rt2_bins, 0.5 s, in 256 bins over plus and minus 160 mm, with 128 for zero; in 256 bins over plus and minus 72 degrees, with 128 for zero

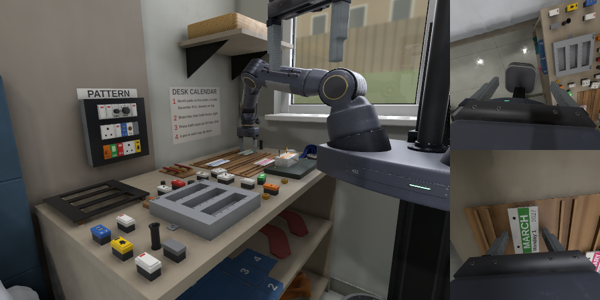R -18 -766 809, 0 0 -100, -30 95 0, 72. L 444 -35 1147, 0 0 -100, 0 -100 0, 110. Base. Camera 777 249 1093, -53 -82 -21, -84 54 -3

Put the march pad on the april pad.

0 128 128 126 127 128 128 132 128 128 128 128 128 128 0 128 128 128
